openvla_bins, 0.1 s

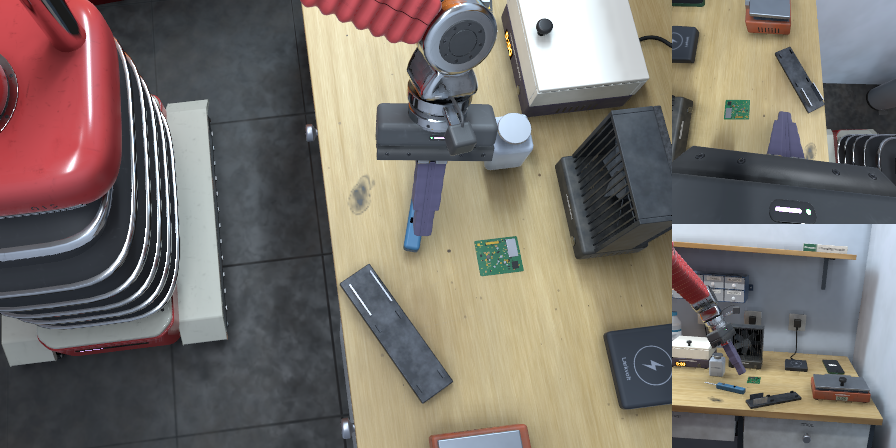R 110 -1 867, -1 72 69, -100 -1 0, 0. Camera 1718, 0 -27 -96

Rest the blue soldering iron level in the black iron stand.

129 120 135 128 130 136 77
